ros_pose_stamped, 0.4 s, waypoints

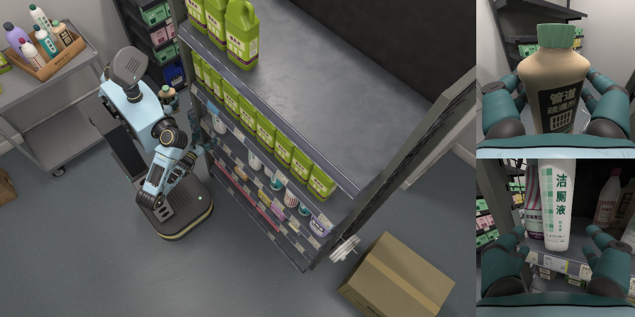R 285 -122 96, 94 34 0, 34 -94 0, 89, tips 18 -53 131, 19 53 131, -19 53 131, -19 -53 131. L 264 199 135, 72 70 0, 70 -72 0, 79, tips 19 48 131, 19 -47 131, -19 -47 131, -19 47 131. Base. Camera -176 -1019 1655, 28 39 -88, 77 -63 -3
right_pose: {position: {x: 0.2852, y: -0.1219, z: 0.0962}, orientation: {x: -0.697, y: -0.125, z: -0.695, w: 0.122}}
right_gripper: {position: 0.0892}
right_thumb: {thumb_x: 0.0185, thumb_y: -0.0528, thumb_z: 0.1310}
right_index: {index_x: 0.0186, index_y: 0.0526, index_z: 0.1310}
right_middle: {middle_x: -0.0186, middle_y: 0.0529, middle_z: 0.1313}
right_ring: {ring_x: -0.0186, ring_y: -0.0525, ring_z: 0.1314}
left_pose: {position: {x: 0.2635, y: 0.1994, z: 0.1354}, orientation: {x: -0.655, y: -0.267, z: -0.655, w: 0.265}}
left_gripper: {position: 0.0788}
left_thumb: {thumb_x: 0.0186, thumb_y: 0.0476, thumb_z: 0.1308}
left_index: {index_x: 0.0186, index_y: -0.0474, index_z: 0.1313}
left_middle: {middle_x: -0.0186, middle_y: -0.0474, middle_z: 0.1313}
left_ring: {ring_x: -0.0186, ring_y: 0.0473, ring_z: 0.1314}
base: {forward: 0.0000, left: 0.0000, turn_left: 0.000}

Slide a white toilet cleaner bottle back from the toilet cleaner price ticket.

right_pose: {position: {x: 0.3731, y: -0.0961, z: 0.0961}, orientation: {x: -0.687, y: -0.169, z: -0.685, w: 0.170}}
right_gripper: {position: 0.0897}
right_thumb: {thumb_x: 0.0185, thumb_y: -0.0530, thumb_z: 0.1310}
right_index: {index_x: 0.0186, index_y: 0.0529, index_z: 0.1309}
right_middle: {middle_x: -0.0186, middle_y: 0.0532, middle_z: 0.1312}
right_ring: {ring_x: -0.0186, ring_y: -0.0529, ring_z: 0.1313}
left_pose: {position: {x: 0.2638, y: 0.1976, z: 0.1366}, orientation: {x: -0.655, y: -0.267, z: -0.655, w: 0.266}}
left_gripper: {position: 0.0639}
left_thumb: {thumb_x: 0.0187, thumb_y: 0.0203, thumb_z: 0.1281}
left_index: {index_x: 0.0186, index_y: -0.0083, index_z: 0.1255}
left_middle: {middle_x: -0.0186, middle_y: -0.0092, middle_z: 0.1253}
left_ring: {ring_x: -0.0186, ring_y: 0.0090, ring_z: 0.1253}
base: {forward: 0.0000, left: -0.0007, turn_left: 0.000}
